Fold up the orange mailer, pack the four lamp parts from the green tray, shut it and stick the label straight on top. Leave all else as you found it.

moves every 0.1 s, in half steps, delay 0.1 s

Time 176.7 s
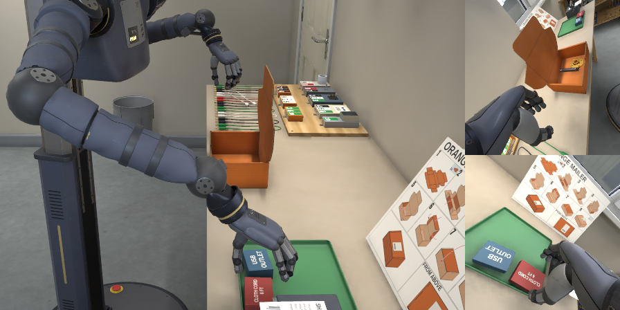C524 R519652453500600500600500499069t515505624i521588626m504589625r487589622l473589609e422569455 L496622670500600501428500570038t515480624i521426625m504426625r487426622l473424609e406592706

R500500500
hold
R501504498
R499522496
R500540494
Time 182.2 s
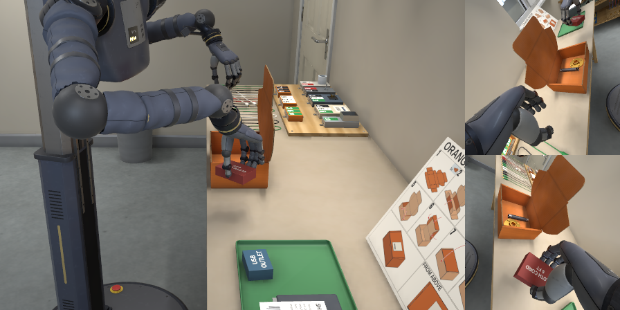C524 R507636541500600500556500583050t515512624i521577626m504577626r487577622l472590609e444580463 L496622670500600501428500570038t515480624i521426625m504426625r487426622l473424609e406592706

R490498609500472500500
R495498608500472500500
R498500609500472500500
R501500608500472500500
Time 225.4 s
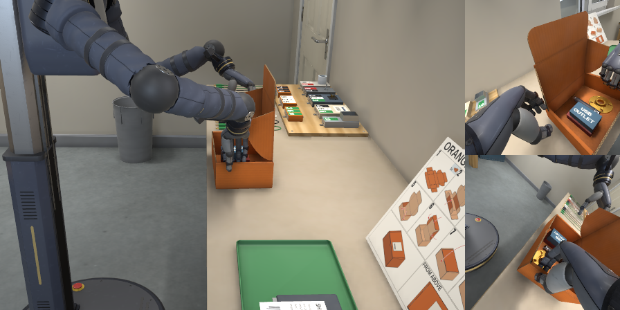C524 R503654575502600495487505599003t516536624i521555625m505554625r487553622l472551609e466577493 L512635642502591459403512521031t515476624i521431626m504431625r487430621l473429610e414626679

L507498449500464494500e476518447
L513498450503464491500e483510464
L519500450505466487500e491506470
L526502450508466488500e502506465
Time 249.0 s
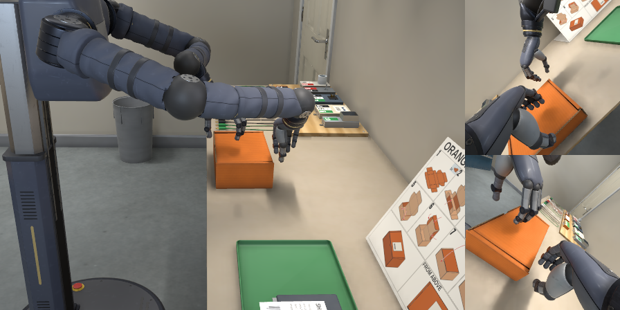C524 R538645577499600509490491599031t515524624i521569625m504569625r488570622l473571609e479585508 L499637592502600500401502514065t515493624i521413625m504413626r487412622l472411609e475597676

Re494532504
Re491542508
Re490542511
Re491540514
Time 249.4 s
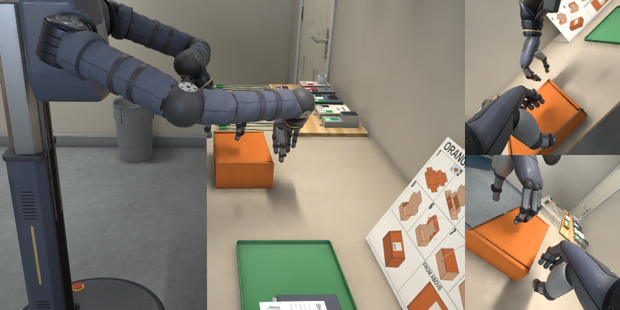C524 R538645577499600509490491599031t515524624i521569625m504569625r488570622l473571609e477593510 L499637592502600500401502514065t515493624i521413625m504413626r487412622l472411609e475597676

Re490540516
Re491542520
Re490540522
Re492538525
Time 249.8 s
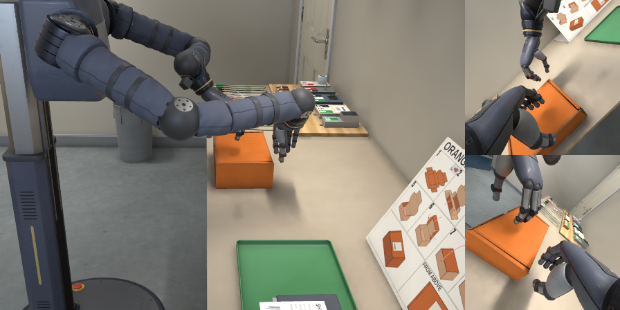C524 R538645577499600509490491599031t515524624i521569625m504569625r488570622l473571609e475601514 L499637592502600500401502514065t515493624i521413625m504413626r487412622l472411609e475597676

Re492536529
Re491534531
Re493532532
hold
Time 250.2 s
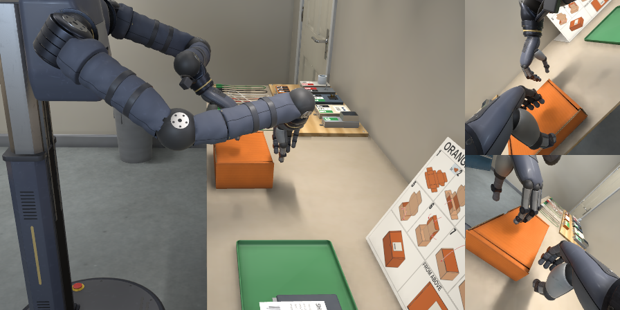C524 R538645577499600509490491599031t515524624i521569625m504569625r488570622l473571609e473607518 L499637592502600500401502514065t515493624i521413625m504413626r487412622l472411609e475597676

hold
hold
R499496497 L500496500
R498476495 L499480502
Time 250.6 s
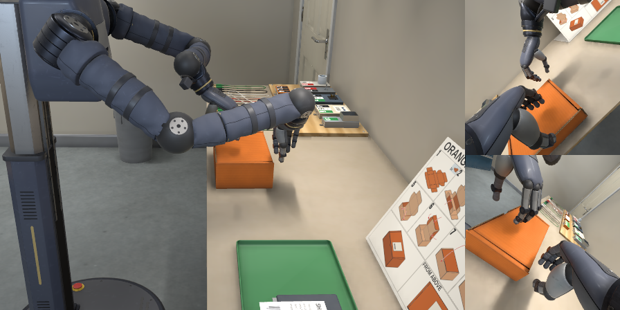C524 R538645577499600509490491599031t515524624i521569625m504569625r488570622l473571609e473610521 L499637592502600500401502514065t515493624i521413625m504413626r487412622l472411609e475597676

R496454488500502500500 L500466506500502500500
R484450480500506500500 L502470520500514500500
R468454470503514499500 L503486535502526501500
R449454459506522496500 L503496546501534503500
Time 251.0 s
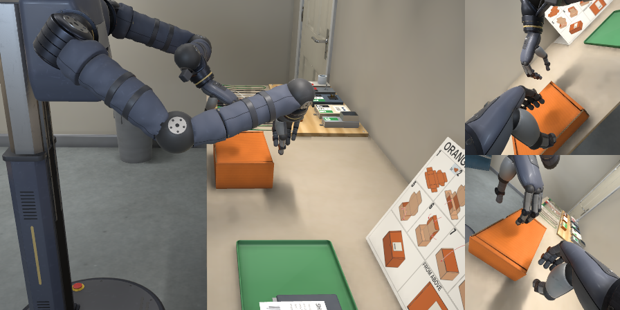C524 R537637575499600509492491599031t515524624i521569625m504569625r488570622l473571609e472608517 L499632593502600500402502519065t515493624i521413625m504413626r487412622l472411609e475594679

R433450448506528494500 L504502550501538503500
R428448439506532494500e420522418 L506504551502538501500e469476578
R432452434508532494500 L506504551502538501500
R444464428508530496500 L508504551501538503500
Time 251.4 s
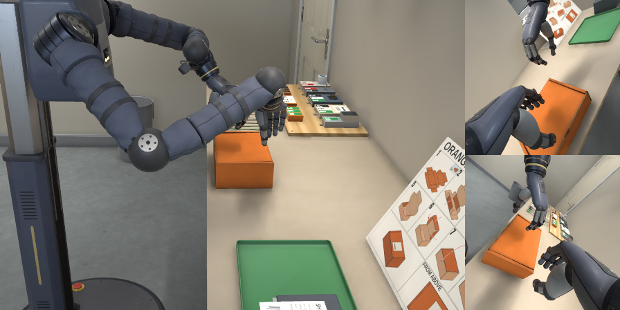C524 R522625562507599513515486598031t515524624i521569625m504569625r488570622l473571609e453614496 L500632605501600501412500547065t515493624i521413625m504413626r487412622l472411609e467589699

R462474421506528496500 L510504552499538502500
R478486410506530494500 L512506551499538502500
R488494399508532494500 L512506551501538503500
R493498390508532494500 L513504549502538501500
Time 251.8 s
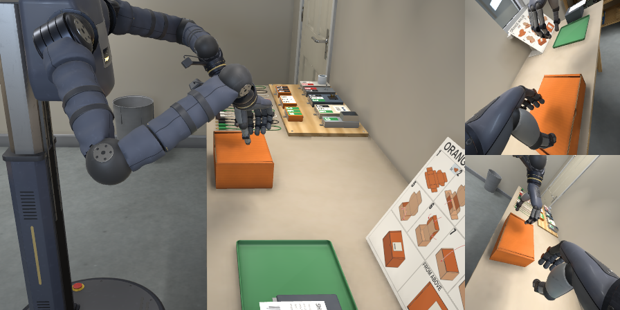C524 R515620544515597516536479591031t515524624i521569625m504569625r488570622l473571609e435612482 L502633616500600501429499571065t515493624i521413625m504413626r487412622l472411609e460584711

R496500389506532494500 L513504549502538501500
R496502389506532496500e428496475 L513506549502538501500
R495502391506532496500 L515504549502540501500
R497502391506532494500 L517504548503540503500
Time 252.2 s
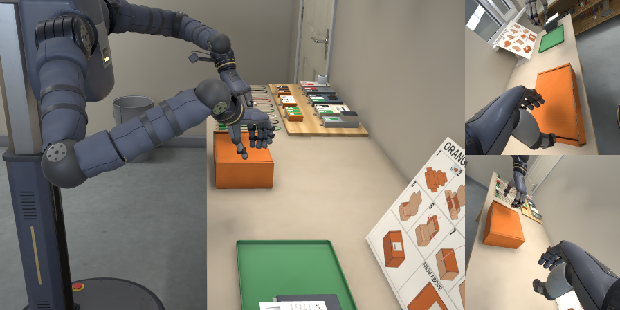C524 R514620519523596517556472578031t515524624i521569625m504569625r488570622l473571609e419610475 L505634627500600503452497588065t515493624i521413625m504413626r487412622l472411609e455581717

R496502389506532494500 L516504546503538503500
R496502389506532494500 L516506546502538501500
R496502389506532494500 L515506543502538501500
R497502391506534494500 L512504532502530501500
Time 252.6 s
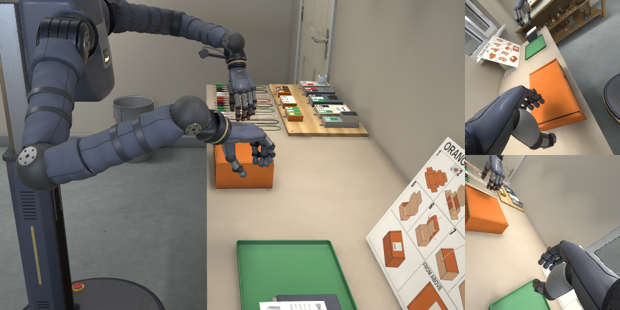C524 R514620498531594516569466563031t515524624i521569625m504569625r488570622l473571609e411612476 L508635636499600504475496597065t515493624i521413625m504413626r487412622l472411609e454581718

R497500391506534496500 L507502517500518500500
R498502389506532496500 L502500507500508500500
R496502389506532494500 L501500503
R495502391506534494500
